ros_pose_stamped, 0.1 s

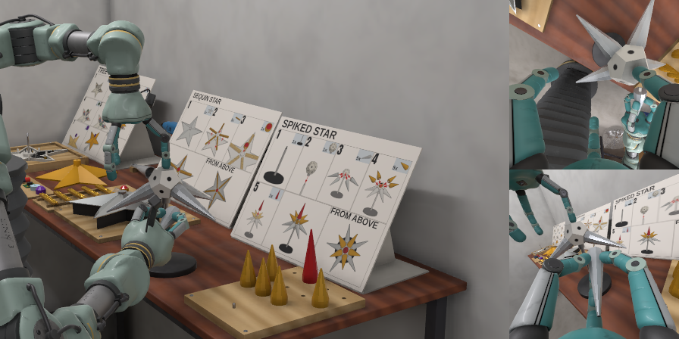R 436 -186 128, 83 54 12, 45 -54 -71, 17, tips 0 -14 146, 16 8 146, -15 10 145. L 462 -42 203, 3 -2 -100, 78 -63 4, 116, tips 0 69 145, 56 -33 146, -56 -32 147. Base. Camera -465 -1342 595, 68 69 -25, 72 -70 0
right_pose: {position: {x: 0.4358, y: -0.1861, z: 0.1277}, orientation: {x: -0.661, y: 0.073, z: -0.578, w: 0.473}}
right_gripper: {position: 0.0173}
right_thumb: {thumb_x: 0.0000, thumb_y: -0.0140, thumb_z: 0.1460}
right_index: {index_x: 0.0158, index_y: 0.0084, index_z: 0.1460}
right_middle: {middle_x: -0.0153, middle_y: 0.0096, middle_z: 0.1450}
left_pose: {position: {x: 0.4623, y: -0.0423, z: 0.2029}, orientation: {x: 0.902, y: 0.432, z: 0.012, w: 0.016}}
left_gripper: {position: 0.1163}
left_thumb: {thumb_x: 0.0000, thumb_y: 0.0686, thumb_z: 0.1452}
left_index: {index_x: 0.0563, index_y: -0.0327, index_z: 0.1463}
left_middle: {middle_x: -0.0561, middle_y: -0.0325, middle_z: 0.1466}
base: {forward: 0.0000, left: 0.0000, turn_left: 0.000}

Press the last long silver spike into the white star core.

right_pose: {position: {x: 0.4226, y: -0.1546, z: 0.1209}, orientation: {x: -0.560, y: 0.022, z: -0.680, w: 0.474}}
right_gripper: {position: 0.0194}
right_thumb: {thumb_x: 0.0000, thumb_y: 0.0133, thumb_z: 0.1285}
right_index: {index_x: -0.0190, index_y: -0.0090, index_z: 0.1190}
right_middle: {middle_x: 0.0163, middle_y: -0.0094, middle_z: 0.1192}
left_pose: {position: {x: 0.4611, y: -0.0406, z: 0.1898}, orientation: {x: 0.903, y: 0.430, z: 0.002, w: -0.002}}
left_gripper: {position: 0.1135}
left_thumb: {thumb_x: 0.0000, thumb_y: 0.0636, thumb_z: 0.1472}
left_index: {index_x: 0.0567, index_y: -0.0328, index_z: 0.1462}
left_middle: {middle_x: -0.0566, middle_y: -0.0326, middle_z: 0.1470}
base: {forward: -0.0001, left: 0.0000, turn_left: 0.000}
